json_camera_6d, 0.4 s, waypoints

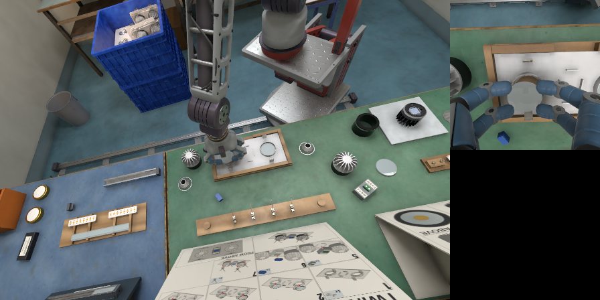R 6 23 703, 17 46 87, 97 -22 -7, 30, tips 18 -24 130, 18 22 130, -18 23 130, -18 -23 130. Base. Camera 655, -17 -46 -87
{"arm": {"position": [0.006, 0.023, 0.703], "rotation": [-0.158, -0.861, 0.484, 0.973, -0.219, -0.073], "gripper": 0.030, "thumb": [0.018, -0.024, 0.130], "index": [0.018, 0.022, 0.130], "middle": [-0.018, 0.023, 0.130], "ring": [-0.018, -0.023, 0.130]}, "base": [0.000, 0.000, 0.000]}

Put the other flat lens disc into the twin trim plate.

{"arm": {"position": [0.010, 0.021, 0.707], "rotation": [-0.158, -0.861, 0.483, 0.973, -0.220, -0.075], "gripper": 0.015, "thumb": [0.018, -0.023, 0.130], "index": [0.018, 0.019, 0.129], "middle": [-0.018, 0.019, 0.128], "ring": [-0.018, -0.019, 0.128]}, "base": [0.000, 0.000, 0.000]}
